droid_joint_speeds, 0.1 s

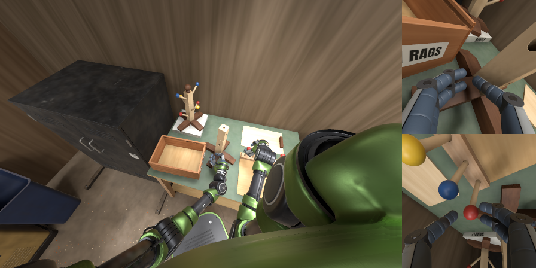R joints 46 -17 123 4 -46 -155, 403 -481 135, 49 -3 -87, -40 88 -25, 35, tips 0 -27 146, 12 25 146, -12 26 146. L joints -67 15 54 -124 -32 -103, 467 -270 62, 91 -10 -40, 10 -88 46, 9, tips 0 14 145, 12 -13 147, -12 -11 146. Torso joints 665. Camera 100 -28 882, 56 -21 -80, -36 -93 0

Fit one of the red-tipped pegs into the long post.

[0.00, 0.00, 0.01, 0.00, -0.01, 0.00, 0.72, 0.000, 0.000, 0.000, 0.000, 0.000, 0.000, 0.000, 0.000, 0.000, 0.00, -0.01, 0.01, 0.00, 0.00, -0.01, 0.92, 0.000, 0.000, 0.000, 0.000, 0.000, 0.000, 0.000, -0.014, 0.008, -0.002]
